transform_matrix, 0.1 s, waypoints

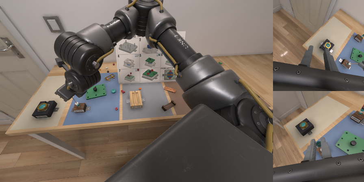R 533 23 149, 65 38 -66, 50 -87 0, 14. L 522 260 257, 69 -1 -73, 0 -100 1, 30. Base. Head -35 48. Camera 114 -45 490, 54 -39 -75, -58 -82 0
right matrix: 0.570 0.498 0.654 0.533 0.327 -0.867 0.375 0.023 0.754 0.000 -0.657 0.149; gripper: 0.014
left matrix: 0.728 -0.001 0.685 0.522 0.003 -1.000 -0.005 0.260 0.685 0.006 -0.728 0.257; gripper: 0.030
base: 0.000 0.000 0.000
head: -0.618 0.844

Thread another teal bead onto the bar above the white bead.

right matrix: 0.570 0.498 0.654 0.534 0.327 -0.867 0.376 0.023 0.754 -0.001 -0.657 0.144; gripper: 0.000
base: 0.000 0.000 -0.001
head: -0.615 0.844
